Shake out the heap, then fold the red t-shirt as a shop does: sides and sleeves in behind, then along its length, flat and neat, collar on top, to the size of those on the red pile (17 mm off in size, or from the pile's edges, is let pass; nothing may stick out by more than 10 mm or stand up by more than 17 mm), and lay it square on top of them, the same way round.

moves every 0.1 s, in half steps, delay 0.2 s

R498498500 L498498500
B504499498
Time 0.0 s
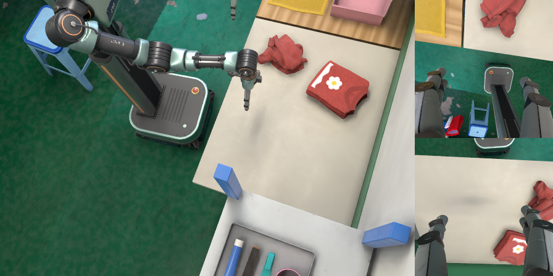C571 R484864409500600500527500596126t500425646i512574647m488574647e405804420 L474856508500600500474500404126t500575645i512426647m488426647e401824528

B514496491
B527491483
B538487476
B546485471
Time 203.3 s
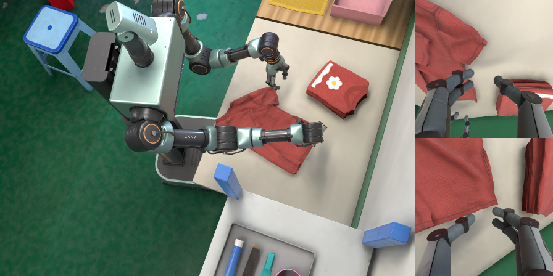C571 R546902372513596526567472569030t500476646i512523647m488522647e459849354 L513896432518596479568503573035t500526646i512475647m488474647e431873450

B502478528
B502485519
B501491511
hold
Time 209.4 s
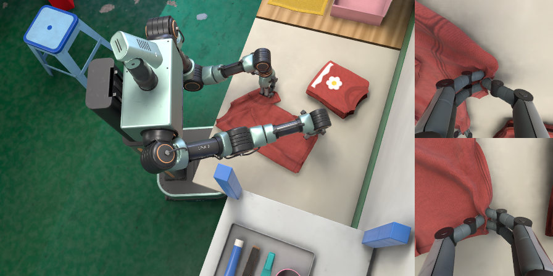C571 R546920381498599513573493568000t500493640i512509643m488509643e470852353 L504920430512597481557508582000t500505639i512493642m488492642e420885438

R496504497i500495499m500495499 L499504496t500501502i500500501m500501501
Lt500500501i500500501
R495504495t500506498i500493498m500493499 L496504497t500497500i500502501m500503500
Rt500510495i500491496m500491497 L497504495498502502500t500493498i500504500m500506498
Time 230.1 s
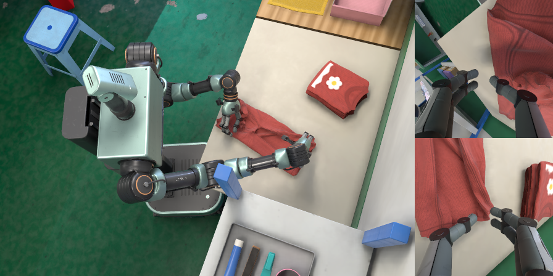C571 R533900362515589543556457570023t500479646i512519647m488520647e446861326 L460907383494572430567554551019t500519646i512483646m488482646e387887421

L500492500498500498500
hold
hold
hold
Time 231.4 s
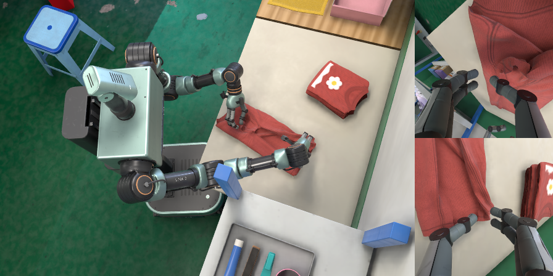C571 R532900362515589543557457570023t500479646i512519647m488520647e446861325 L468905391501577436567547558019t500519646i512483646m488482646e392887428

L521502532516494499500
L521508534518494501500
L521514534520494501500
L517518531522494502500
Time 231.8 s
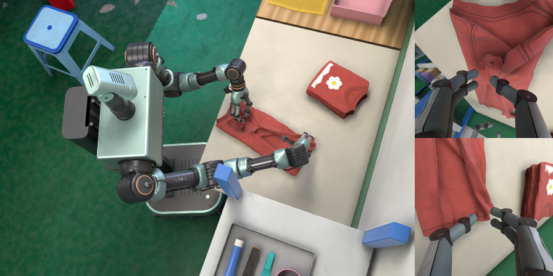C571 R532900362515589543557457570023t500479646i512519647m488520647e446861326 L474906398505584446564538566019t500519646i512483646m488482646e396886431

L513520522522494502500
L506520513516496501500
L497522504510498502500
L490522500
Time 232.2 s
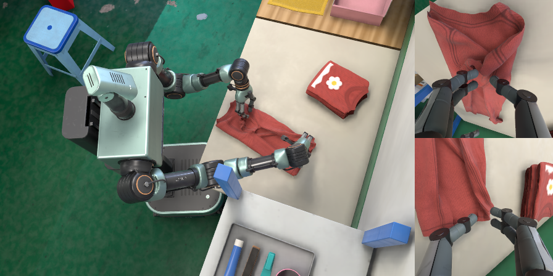C571 R532900362515589543557457570023t500479646i512519647m488520647e446861326 L478910404506591460561529574020t500519646i512483646m488482646e400886429

L486518498
L482510497
L481502495498500502500
L477498492496500501500
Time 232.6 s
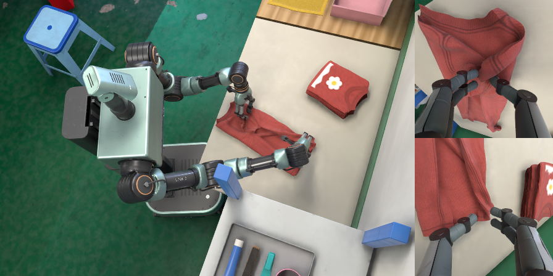C571 R532900362515589543557457570023t500479646i512519647m488520647e446861326 L476915405506592462560527575020t500519646i512483646m488482646e397887427

L475498492496502501500
L471498491495502503500
L471498491495502503500
L471498491495502503500
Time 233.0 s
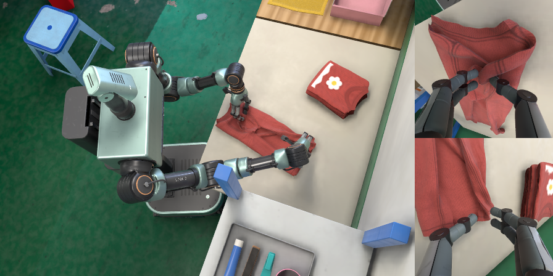C571 R532900362515589543557457570023t500479646i512519647m488520647e446861326 L471915403504591460561530574020t500519646i512483646m488482646e393887427

L473498492494502501500
L471498491492502501500
L469498493492502501500
L467498493492502501500
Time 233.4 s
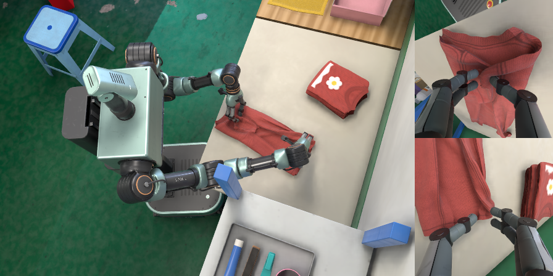C571 R532900362515589543557457570023t500479646i512519647m488520647e446861326 L465915401502590456561534572020t500519646i512483646m488482646e389887428

L469498493490502498500
L473498492490502498500
L479496493492502501500
L485494493492502499500
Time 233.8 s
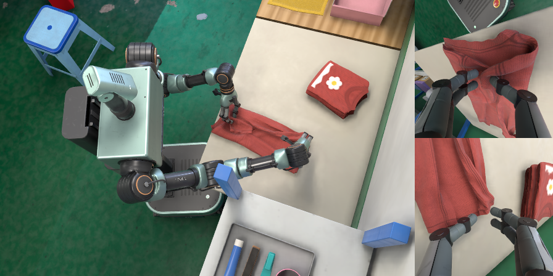C571 R532900362515589543557457570023t500479646i512519647m488520647e446861326 L459915400502587450562538569020t500519646i512483646m488482646e382886432

L491492494492502499500
L493484495492502497500
L497474495493502495500
L497472495494502497500
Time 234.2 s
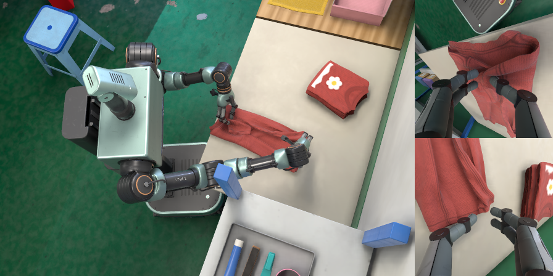C571 R532900362515589543557457570023t500479646i512519647m488520647e446861326 L456913399502584445563542565020t500519646i512483646m488482646e379885435

L497472495494502497500
L498478498
L498486500
L498492500
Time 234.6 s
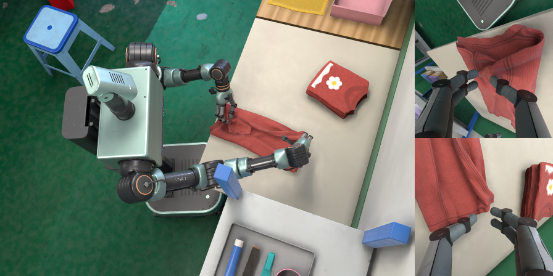C571 R532900362515589543557457570023t500479646i512519647m488520647e446861325 L456908398503581441565543563020t500519646i512483646m488482646e378885439

hold
hold
hold
L500502498
L502508498504498501500
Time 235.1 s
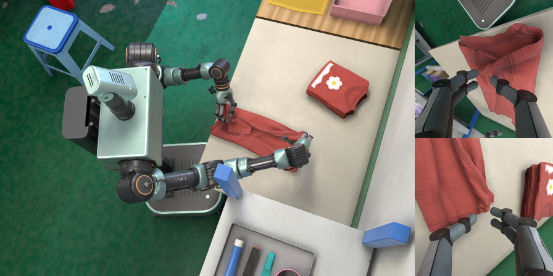C571 R532900362515589543557457570023t500479646i512519647m488520647e446861325 L456907398503581441565543562020t500519646i512483646m488482646e379885440

L502514498508498503500
L503518496509498506500
L498522498507498505500
L492522501
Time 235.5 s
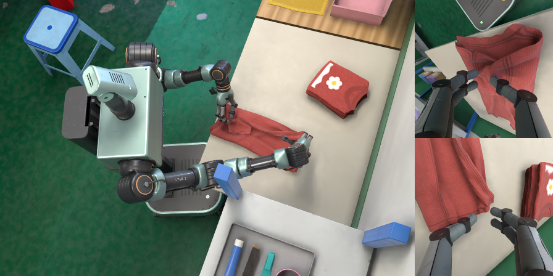C571 R532900362515589543557457570023t500479646i512519647m488520647e446861326 L456909398502583444564542565020t500519646i512483646m488482646e379885437

L485520504502500500500
L483516503
L485512504
L488506502
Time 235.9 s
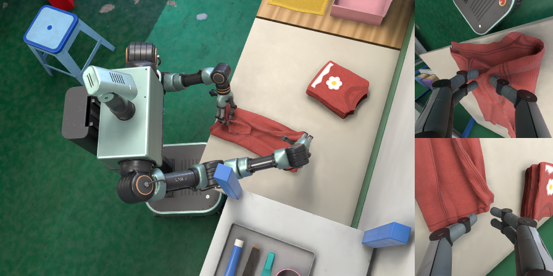C571 R532900362515589543557457570023t500479646i512519647m488520647e446861326 L455914398501584446563541566020t500519646i512483646m488482646e378886433

L492500501
L494496499
L496490499
L498482502
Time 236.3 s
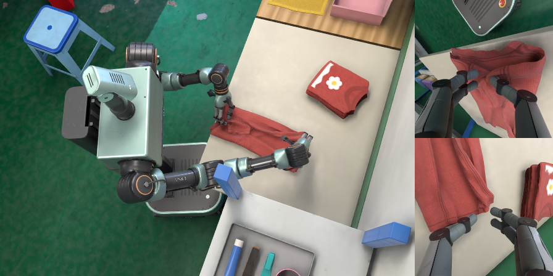C571 R532900362515589543557457570023t500479646i512519647m488520647e446861326 L453915399501584446563541566020t500519646i512483646m488482646e375885435

L502474502498500498500
L508468501497500495500
L518462501495500493500
L524460502495500493500
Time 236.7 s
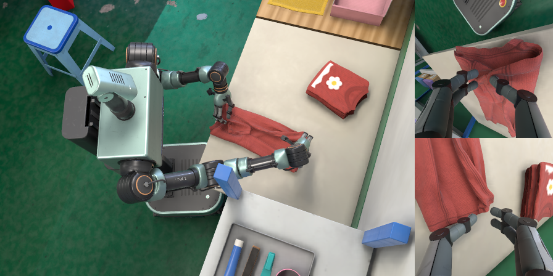C571 R532900362515589543557457570023t500479646i512519647m488520647e446861326 L453911399502584446563541566020t500519646i512483646m488482646e376885436

L522468502497500495500
L516478503499500496500
L506488499
hold
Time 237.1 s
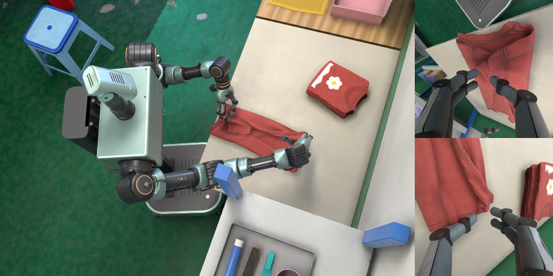C571 R532900362515589543557457570023t500479646i512519647m488520647e446861325 L458904400505582443565540565020t500519646i512483646m488482646e381885441

hold
hold
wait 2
L498498500 B501506494
B502517482
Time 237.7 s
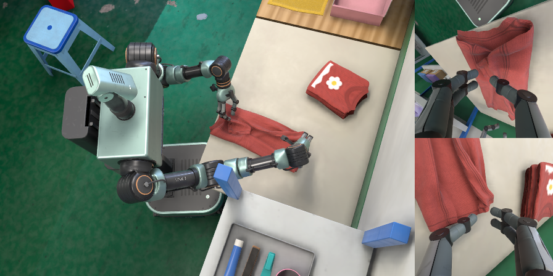C571 R532900362515589543557457570023t500479646i512519647m488520647e446861325 L459903400506582443565540565020t500519646i512483646m488482646e382885442

B504531469
B505542459
B507551450
B509558441
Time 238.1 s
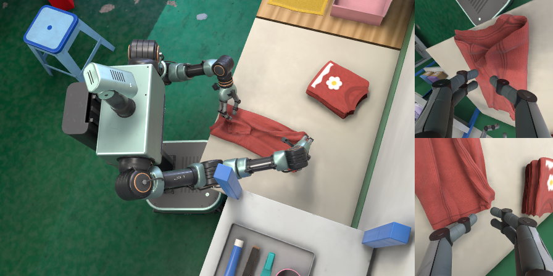C571 R533900359517589543560456567023t500479646i512519647m488520647e445861329 L461903401503583444568539561020t500519646i512483646m488482646e386885448

B510562437
B510564434
B510565433
B509561438
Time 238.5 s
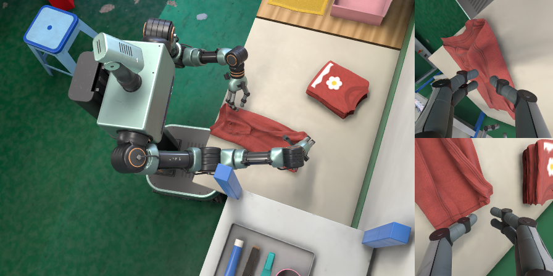C571 R534899358524589539570457557023t500479646i512519647m488520647e442861341 L470903411494582443577540549020t500519646i512483646m488482646e404885468

B508555443
B507547451
B506538461
B504527473
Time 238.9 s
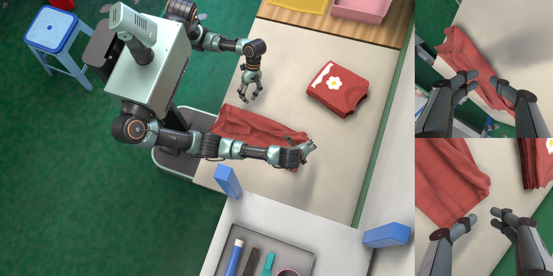C571 R535900355531589533580457543023t500479646i512519647m488520647e441861355 L482903418483582445585540534020t500519646i512483646m488482646e427885486

B502514485
hold
hold
hold
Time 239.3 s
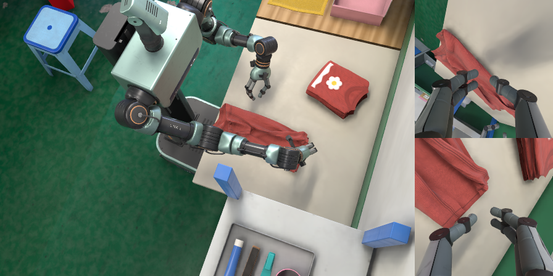C571 R535900352533589531583457535023t500479646i512519647m488520647e441862361 L488903421478582447588540526020t500519646i512483646m488482646e440885493

hold
hold
hold
hold
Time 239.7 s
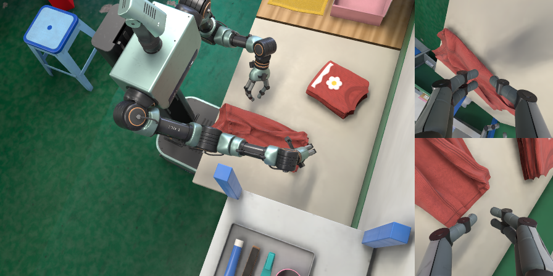C571 R534900351534589531583456535023t500479646i512519647m488520647e441861361 L487903420479582447588540526020t500519646i512483646m488482646e439885493

hold
R496496499502502500500 L500494498502496502500
R496496501502506502500 L504490499501492504500i500499500
R494496501505510505500 L511488496503486509500
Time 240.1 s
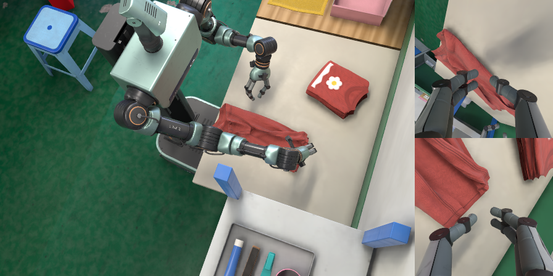C571 R535900352534589531583457535023t500479646i512519647m488520647e441861361 L488903420478582447588540526020t500519646i512483646m488482646e440885493

R494496501507514505500 L517488495506480513500
R492496499509518506500 L522488491508474515500
R490498500511520508500t500501500i500499500m500499500 L524490490507470517500t500501500m500499500
R490498500511520508500 L524492490507466519500
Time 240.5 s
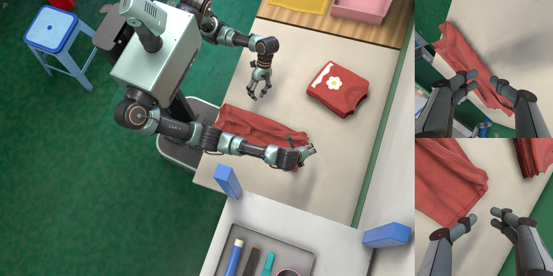C571 R534899352533589531586458528023t500479646i512519647m488520647e441862361 L490901419479582447582545536020t500519646i512482646m488482646e443885492

R492498501511520508500 L524494490507466519500
R491498503511520508500 L524494490507468519500
R489500502511522510500t500501500m500499500 L524496490507468519500i500499500
R490500500511522510500 L524496490507468519500
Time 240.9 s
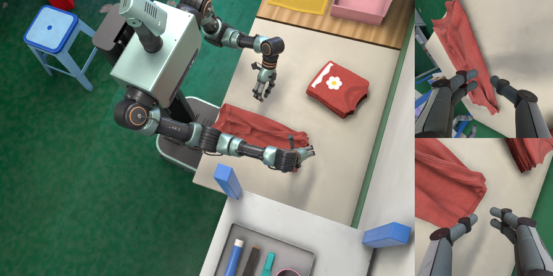C571 R533899352533588534592461511021t500480646i512519647m488519647e440863360 L496900417480582447564552556021t500520646i512482646m488481646e448885489

R490500500511520510500 L524496488509468520500
R490500500511520508500i500499500 L522498489509470518500
R490502500511522508500m500499500 L522500489507468517500
R490502500511520510500 L522500489507468519500
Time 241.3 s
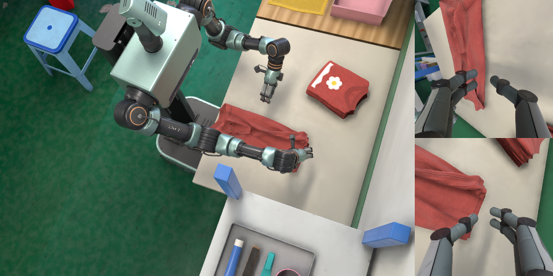C571 R531899353532588535594468494020t500481645i512519647m488518647e439864360 L501899415480582447541556572022t500520646i512481646m488481646e453885485

R491500503511520510500 L522498489507468519500t500501500m500499500
R491500503511520510500 L522500487507470519500
R489502502511520510500t500501500 L522502487507470519500
R490502500511520510500i500499500 L522500489507468519500
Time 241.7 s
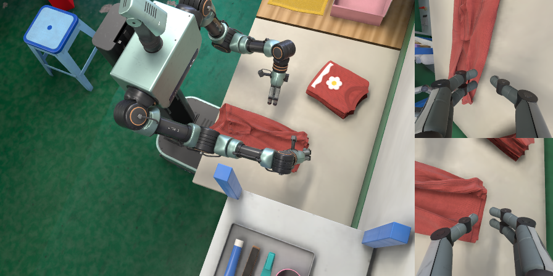C571 R529900353532587538594475477019t500481645i512518647m488517647e438865360 L506900412480583447515556582022t500520646i512481646m488481646e456884481

R489502502509520510500m500499500 L520500489507468517500
R489502502509520510500t500504499i500497499m500497499 L520502489507470519500
R491502503511520510500t500501500i500499500m500499500 L520502487507470519500
R492502501511520510500 L520502487507470519500
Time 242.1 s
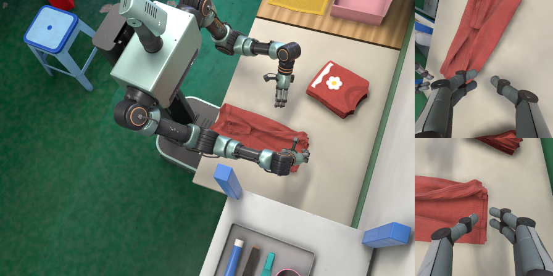C571 R528901353531586539591485461018t500482645i512517646m488517647e437866360 L512900410481583447487551585023t500521646i512481646m488480646e460884477

R490502500511520510500 L518502487507470519500i500499500
R489502502511522510500 L518502489507468519500
R489504502511520510500 L516504488507470517500
R489504502510520512500i500499500m500499500 L518504489507470517500
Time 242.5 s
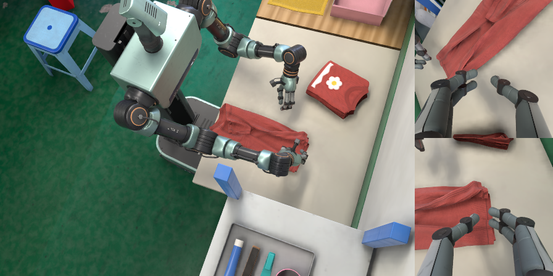C571 R526902354531586541585495447016t500483645i512516646m488516647e436867360 L516901407480583447461543582023t500521646i512481647m488480646e463883473

R490504500510520512500i500499500 L518502487507470519500t500501500m500499500
R492502501510520512500t500504499i500497499m500497499 L516504486509470520500
R490502500509520510500t500501500i500499500m500499500 L516504486509470520500
R489502502509520510500 L516504488507470519500
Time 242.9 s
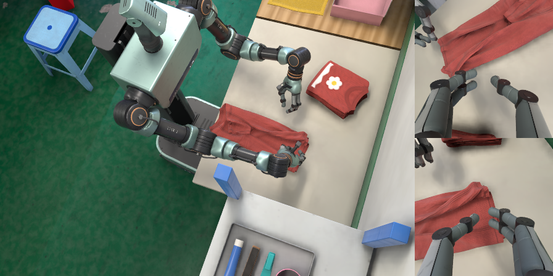C571 R524903354531585543576506435015t500483645i512516646m488516647e434868360 L520902404480583447438531572024t500521646i512480647m488480646e466882470

R489504504510520512500i500501500 L516502486507470519500i500499500
R489504502510520512500i500500501 L514504486507470517500
R490504500510520512500i500501500 L514504486507470517500
R489504502510520512500t500503499i500498499m500497499 L514504486509470520500
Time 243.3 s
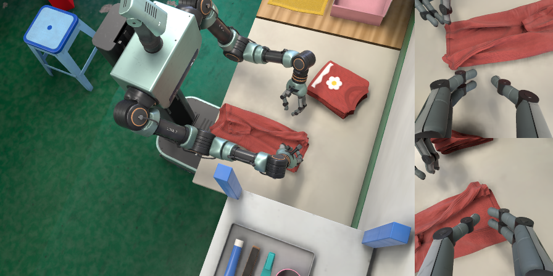C571 R523904355530584544564517425013t500485645i512515646m488515646e433869360 L524904401479583448420516558025t500522646i512480647m488480647e469880466

R491504503510518512500t500499500i500499500m500499500 L514502486509470520500m500499500
R491504503508518511500t500503499i500497499m500498499 L514504486507472519500
R489504502508520511500t500505498i500495499m500496499 L514504488507472517500
R489504502510520512500t500508497i500494498m500495498 L512504486509470518500
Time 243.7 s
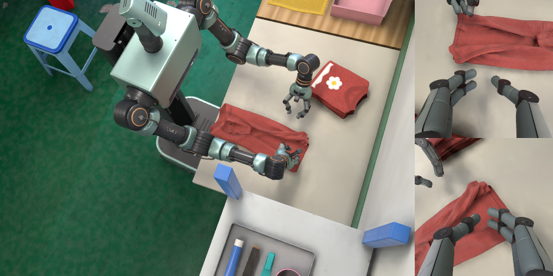C571 R521905355529583547550528418011t500486645i512514646m488513646e432870359 L528905398479583449408501539025t500522646i512479647m488479647e472878463

R489504502510520512500t500498501i500502501m500502501 L512504486509470518500t500501500
R490504500510520512500t500496502i500503501m500503501 L512504486509472520500
R489504502508520511500i500503501 L512504486509472520500
R489504502508518511500m500501501 L510502485507470517500
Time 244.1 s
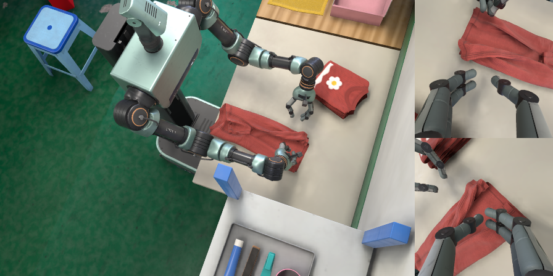C571 R519906356529583548535537414002t500490643i512510645m488510645e430871359 L531906395478583449403486519026t500522646i512479647m488479647e475877459

R489504502510518512500 L510502487509470518500i500499500
R489504502510520512500 L510502487509472518500
R489504502508518511500i500501500 L508502485509472518500
R489504502508518511500t500503499i500498500m500497499 L508504485509472518500
